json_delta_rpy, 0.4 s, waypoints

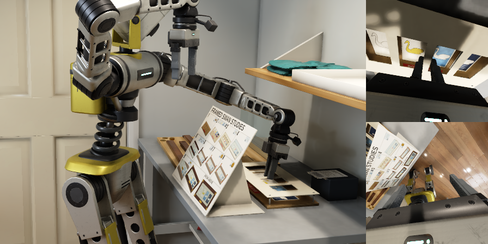R 303 -157 435, 0 0 -100, 0 -100 0, 110. L 476 248 49, -16 -12 -98, 58 -82 1, 19. Base. Camera 843 -1549 600, -35 91 -20, 93 37 3

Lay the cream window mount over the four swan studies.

{"right": {"position": {"x": -0.1, "y": 0.0, "z": 0.0}}, "left": {"position": {"x": 0.0, "y": 0.2, "z": -25.0}, "rotation": {"roll": 0.0, "pitch": -0.1, "yaw": 0.0}, "grip": 0.10}, "base": {"forward": 0.1, "left": 0.0, "turn_left": 0.0}}
